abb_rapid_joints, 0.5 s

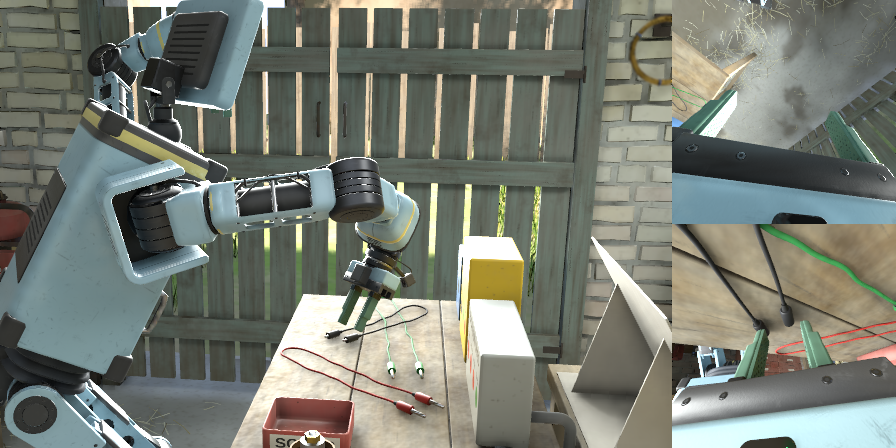R joints 132 28 -125 89 -57 89 33, 450 -215 39, -52 -15 -84, 27 -96 0, 40. L joints 29 132 39 105 -37 106 -141, 328 322 432, 0 0 -100, 0 100 0, 110. Torso joints 384. Base. Camera -170 -1540 588, 39 89 -23, 92 -40 1
T_ROB_R: MoveAbsJ [132.1,28.3,-124.9,88.6,-56.9,89.5,32.5], vmax, fine, tool0;
T_ROB_R: g_MoveTo 40.2;
T_ROB_L: MoveAbsJ [28.6,131.8,39.1,105.0,-37.1,106.3,-141.3], vmax, fine, tool0;
T_ROB_L: g_MoveTo 110.0;
Set_torso [384.3];
Set_base [0.0,0.0,0.0];

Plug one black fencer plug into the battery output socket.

T_ROB_R: MoveAbsJ [129.8,28.3,-125.5,86.9,-58.5,88.2,31.2], vmax, fine, tool0;
